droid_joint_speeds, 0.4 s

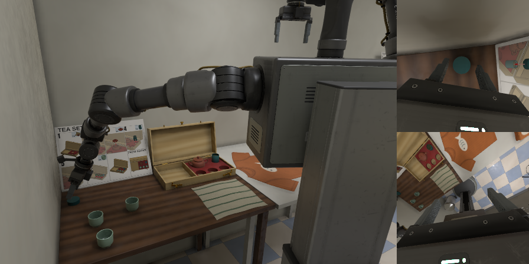R joints 167 -5 -147 82 -24 83 -171, 452 -65 673, 0 0 -100, 0 -100 0, 110. L joints 63 72 -107 53 -46 -8 172, 350 830 55, -2 42 -91, 100 5 0, 63. Torso joints 820. Base. Camera -597 385 619, 95 -7 -31, -7 -100 2

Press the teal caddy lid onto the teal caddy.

[0.00, 0.00, 0.00, 0.01, 0.00, -0.01, 0.00, 0.00, -0.36, -0.13, 0.38, -0.24, 0.05, -0.01, -0.13, 0.42, 0.001, 0.000, 0.000, 0.000]
